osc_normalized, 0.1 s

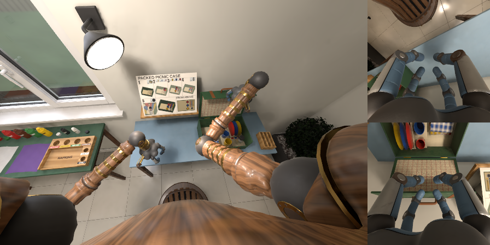R 642 -429 494, 35 0 -94, 68 69 25, 40, tips 0 -29 179, 30 0 179, 0 30 179, -30 0 179. L 403 146 288, -1 -18 -98, -25 95 -17, 40, tips 0 30 179, 29 0 179, 0 -29 179, -29 0 179. Base. Camera 105 -8 1146, 53 -7 -84, -13 -99 0

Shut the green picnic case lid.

[0.072, -0.029, 0.038, -0.005, 0.023, 0.003, 0.60, 0.000, 0.000, 0.000, 0.000, 0.000, 0.000, 0.000, 0.000, 0.000, 0.000, 0.000, 0.000, 0.000, 0.000, 0.000, 0.000, 0.000, 0.000, 0.59, 0.000, 0.000, 0.000, 0.000, 0.000, 0.000, 0.000, 0.000, 0.000, 0.000, 0.000, 0.000, 0.000, 0.000, 0.000]
